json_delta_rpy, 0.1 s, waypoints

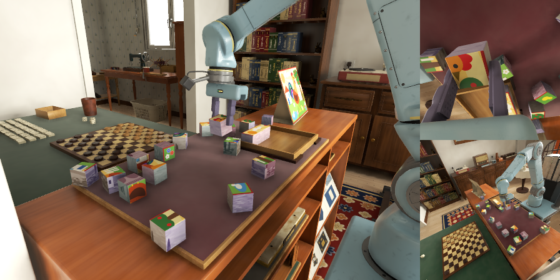R 513 39 133, -1 12 -99, 99 -11 -2, 39. Base. Camera 125 559 309, 58 -74 -34, -78 -62 0

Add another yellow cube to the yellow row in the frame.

{"arm": {"position": {"x": 0.5, "y": -88.4, "z": -3.8}, "rotation": {"roll": 2.6, "pitch": -0.5, "yaw": 2.2}, "grip": 0.40}}
